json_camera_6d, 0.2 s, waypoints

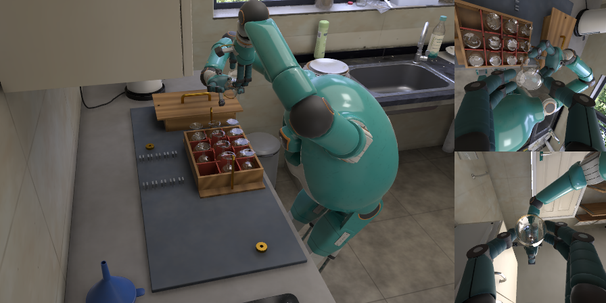R 9 -197 1265, 31 32 -90, 95 -16 27, 39, tips 0 -28 145, 12 28 147, -12 28 146. L 26 -229 1187, -17 43 89, -28 -88 38, 44, tips 0 31 145, 12 -31 147, -12 -30 147. Base. Camera 828, 2 -82 -57
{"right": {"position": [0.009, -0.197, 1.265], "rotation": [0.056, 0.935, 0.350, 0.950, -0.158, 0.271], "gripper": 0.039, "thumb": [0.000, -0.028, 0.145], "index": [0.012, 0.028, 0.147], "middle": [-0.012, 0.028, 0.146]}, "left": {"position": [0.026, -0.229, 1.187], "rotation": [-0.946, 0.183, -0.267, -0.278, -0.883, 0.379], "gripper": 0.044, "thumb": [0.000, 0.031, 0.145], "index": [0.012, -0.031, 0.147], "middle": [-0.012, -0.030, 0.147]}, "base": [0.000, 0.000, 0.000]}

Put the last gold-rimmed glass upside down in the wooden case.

{"right": {"position": [0.009, -0.197, 1.265], "rotation": [0.049, 0.936, 0.348, 0.949, -0.152, 0.275], "gripper": 0.025, "thumb": [0.000, -0.018, 0.143], "index": [0.012, 0.019, 0.145], "middle": [-0.012, 0.021, 0.144]}, "left": {"position": [0.026, -0.228, 1.188], "rotation": [-0.943, 0.183, -0.278, -0.283, -0.881, 0.379], "gripper": 0.046, "thumb": [0.000, 0.032, 0.145], "index": [0.012, -0.030, 0.146], "middle": [-0.012, -0.030, 0.147]}, "base": [0.001, 0.000, 0.000]}
